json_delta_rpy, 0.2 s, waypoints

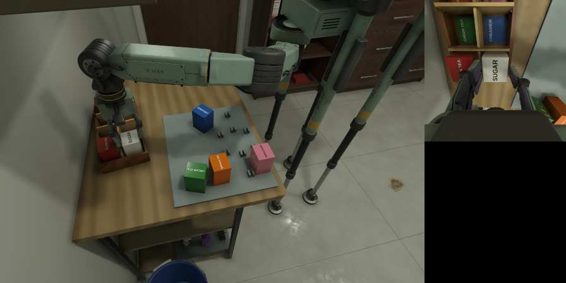R 800 165 897, 1 0 -100, -99 -10 -1, 54. Base. Camera 681 687 1410, -17 -64 -75, -97 26 1

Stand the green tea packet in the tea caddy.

{"arm": {"position": {"x": -15.9, "y": 15.9, "z": 22.6}, "rotation": {"roll": 0.0, "pitch": 0.0, "yaw": 6.1}}, "base": {"forward": 0.0, "left": 0.1, "turn_left": 0.0}}
